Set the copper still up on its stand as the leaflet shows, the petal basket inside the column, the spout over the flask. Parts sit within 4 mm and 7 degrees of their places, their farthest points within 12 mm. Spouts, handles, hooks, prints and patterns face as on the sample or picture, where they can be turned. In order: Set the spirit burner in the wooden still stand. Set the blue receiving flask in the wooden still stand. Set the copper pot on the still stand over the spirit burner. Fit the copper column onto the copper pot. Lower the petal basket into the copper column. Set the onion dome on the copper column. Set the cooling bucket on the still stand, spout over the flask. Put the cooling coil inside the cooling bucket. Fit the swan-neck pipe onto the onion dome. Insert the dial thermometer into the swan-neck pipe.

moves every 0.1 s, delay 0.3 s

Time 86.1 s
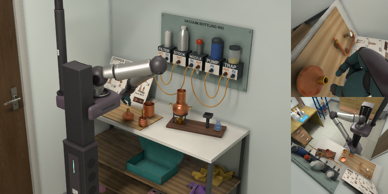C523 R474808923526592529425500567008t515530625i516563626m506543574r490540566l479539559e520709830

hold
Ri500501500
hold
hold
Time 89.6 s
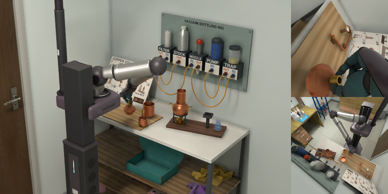C523 R480801923529592526434500575006t515531624i515560626m506544567r490541558l479540553e518704825

R553455494500522500500e450427503
R551461494500520500500e442422522
R548466494500518499500m500501499r499501499l500501499e434422544
R546468496501517499500e434433552
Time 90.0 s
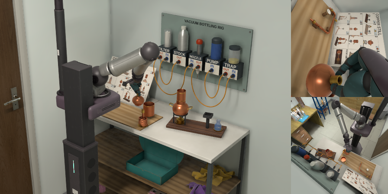C523 R496785920534592518454500589006t515531624i515560626m506544563r490542556l478541552e505680821

R549466495501518499500e438449548
R554463494501520499500
R558462492500521499500
R560463492500521499500
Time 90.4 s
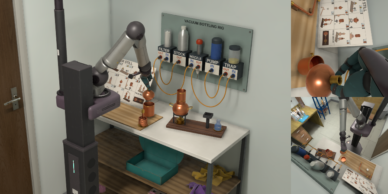C523 R510777919537592511470500595007t515531624i515560626m506545563r490543556l478542551e489661832

R561464492500522500500
R562465493500522500500
R562467492500521500500
R560470492500520499500
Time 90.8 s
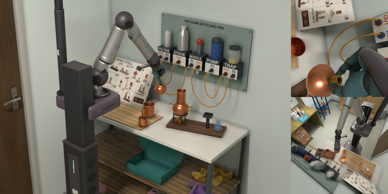C523 R529765916539592503493500600007t515531624i515560626m506545562r490543556l478542551e474651844

R552478492500516499500
R542486494500511499500
R528498495
R516507497
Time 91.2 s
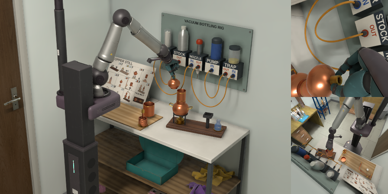C523 R552754913538592493518500598007t515531624i515560626m506545562r490543556l478542551e470650855

R506508498e512505498
R501505499
hold
hold
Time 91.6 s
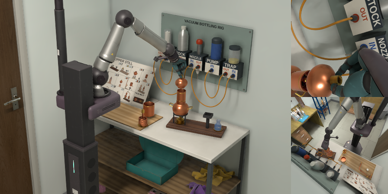C523 R559755912538592491523500597007t515531624i515560626m506545562r490543556l478542551e473652857

R499499499
hold
R500502499
R500508498501500500500
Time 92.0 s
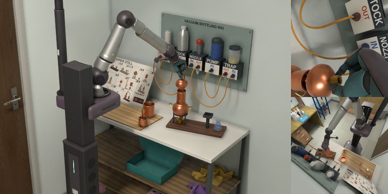C523 R559756912538592491523500597007t515531624i515560626m506545562r490543556l478542551e475653856

R501513498
R500515498
R500513498
R500511499
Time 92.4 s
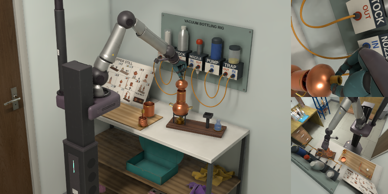C523 R560758912538592491523500597007t515531624i515560626m506545562r490543556l478542551e477654855

R500510499
R500511499
R501510498
hold
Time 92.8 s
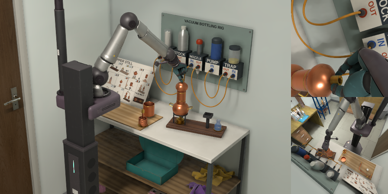C523 R560762912538592492523499597006t515531624i515560626m506545562r490543556l478542551e479655854

R500506499
R499501499500500501500
R499498499t504514496
hold
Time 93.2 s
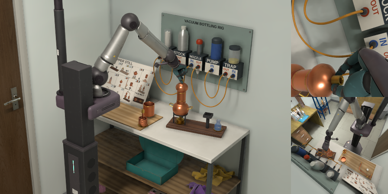C523 R560763912539592492523499597006t514531624i515560626m506545562r490543556l478542551e481656854

hold
R499500499
hold
hold
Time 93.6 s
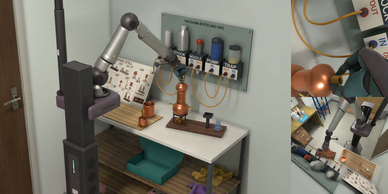C523 R560762912538592492523499597006t515531624i515560626m506545562r490543556l478542551e480655854

R499501499t501508498i501492498
Rt500501500i500499500
Rt500498500i500502500
Rt501496500i500504500
Rt501491500i500510500m500500502r500499502l500499501
Rt501480499i500521499m500499505r500499504l500498504
Rt500472500i500529500m500497506r500498507l501497504
Rt500469499i500530499m500499507r500499506l501499505
Rt500478498i500521498m500500506
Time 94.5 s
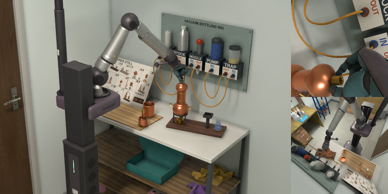C523 R560763912538592492523499597015t515526625i515566626m506545563r490542556l478542551e481655854

Ri500510498m500501505r500500502l501500503
Rr500500502
Rr500500502l500500502
hold
